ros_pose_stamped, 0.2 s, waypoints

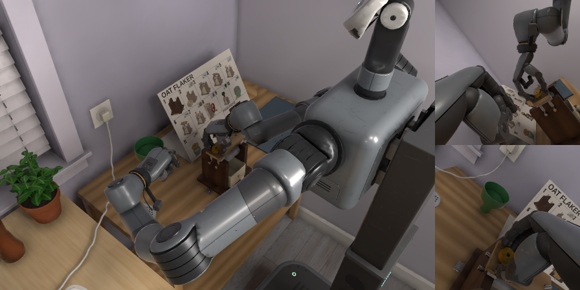R 455 68 190, 0 -1 -100, 100 7 0, 32, tips 17 22 124, 26 71 124, 6 71 125, -13 41 66. L 460 242 245, 16 -65 -74, -18 72 -67, 0, tips 23 -44 80, 24 -48 124, 6 -44 75, -13 -40 67. Base. Camera -179 725 1090, 50 -52 -69, -72 -69 0
right_pose: {position: {x: 0.4549, y: 0.0676, z: 0.1902}, orientation: {x: 0.681, y: 0.732, z: -0.003, w: 0.002}}
right_gripper: {position: 0.0319}
right_thumb: {thumb_x: 0.0167, thumb_y: 0.0224, thumb_z: 0.1238}
right_index: {index_x: 0.0257, index_y: 0.0708, index_z: 0.1244}
right_middle: {middle_x: 0.0056, middle_y: 0.0709, middle_z: 0.1248}
right_ring: {ring_x: -0.0131, ring_y: 0.0406, ring_z: 0.0663}
left_pose: {position: {x: 0.4595, y: 0.2423, z: 0.2447}, orientation: {x: -0.115, y: 0.926, z: -0.357, w: 0.042}}
left_gripper: {position: 0.0000}
left_thumb: {thumb_x: 0.0233, thumb_y: -0.0442, thumb_z: 0.0803}
left_index: {index_x: 0.0235, index_y: -0.0478, index_z: 0.1240}
left_middle: {middle_x: 0.0056, middle_y: -0.0439, middle_z: 0.0748}
left_ring: {ring_x: -0.0131, ring_y: -0.0403, ring_z: 0.0668}
base: {forward: 0.0000, left: 0.0000, turn_left: 0.000}

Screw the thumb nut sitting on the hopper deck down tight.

right_pose: {position: {x: 0.4545, y: 0.0659, z: 0.1918}, orientation: {x: 0.489, y: 0.872, z: 0.000, w: -0.002}}
right_gripper: {position: 0.0317}
right_thumb: {thumb_x: 0.0169, thumb_y: 0.0225, thumb_z: 0.1238}
right_index: {index_x: 0.0253, index_y: 0.0710, index_z: 0.1243}
right_middle: {middle_x: 0.0056, middle_y: 0.0710, middle_z: 0.1248}
right_ring: {ring_x: -0.0132, ring_y: 0.0405, ring_z: 0.0667}
left_pose: {position: {x: 0.4596, y: 0.2410, z: 0.2450}, orientation: {x: -0.115, y: 0.926, z: -0.357, w: 0.042}}
left_thumb: {thumb_x: 0.0233, thumb_y: -0.0447, thumb_z: 0.0800}
left_index: {index_x: 0.0236, index_y: -0.0469, index_z: 0.1238}
left_middle: {middle_x: 0.0056, middle_y: -0.0433, middle_z: 0.0751}
left_ring: {ring_x: -0.0130, ring_y: -0.0398, ring_z: 0.0663}
